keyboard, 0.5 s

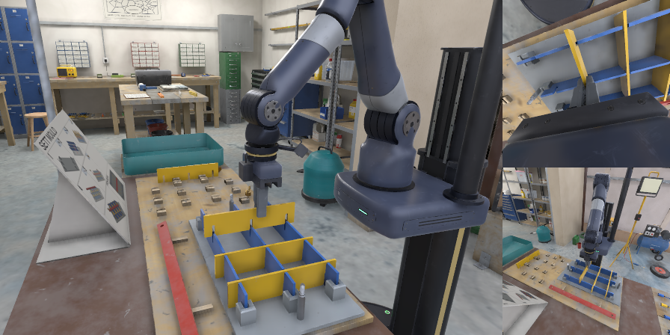R 23 329 673, 0 100 0, 34 0 -94, 4. Base. Camera 434, 0 32 95, 100 -1 0

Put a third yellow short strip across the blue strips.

> f35 w1 x4
